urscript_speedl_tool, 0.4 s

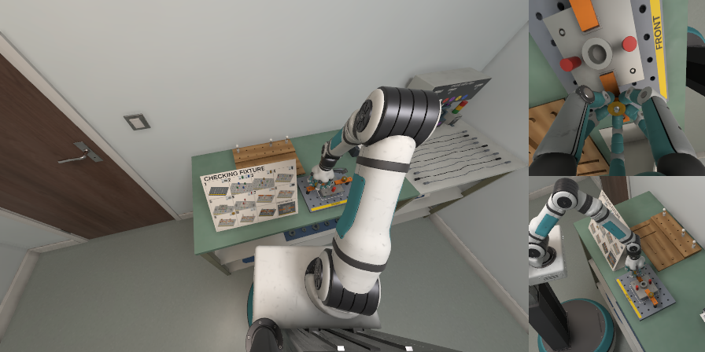R 278 773 505, 0 100 0, -83 0 -55, 23, tips 0 -20 145, 18 -6 145, 12 15 146, -11 17 146, -20 -6 146. Base. Camera 861, 0 81 59, 100 0 0

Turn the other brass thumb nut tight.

speedl(in_tool([0.000, 0.001, 0.000, -0.01, -0.01, 1.98]), a=5)
rq_move(243)
set_thumb([0.000, 0.011, -0.008])
set_index([-0.017, 0.005, -0.011])
set_middle([-0.014, -0.012, -0.011])
set_ring([0.009, -0.015, -0.010])
set_little([0.018, 0.004, -0.013])
set_base([0.000, 0.000, 0.000])
